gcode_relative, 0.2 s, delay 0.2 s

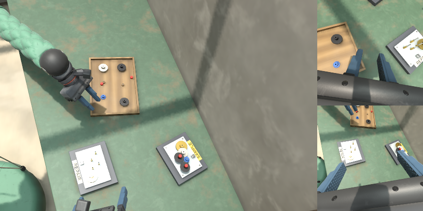R 501 -381 322, 49 56 -67, 87 -30 39, 110. L 628 -36 136, 36 -57 -74, -84 -55 1, 32. Camera 461 -499 1143, 34 31 -89, 85 -50 15

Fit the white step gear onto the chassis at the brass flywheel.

T2 G91 G1 X21.1 Y40.3 Z-2.4 A0.2 B0.1 C6.4 S32.4
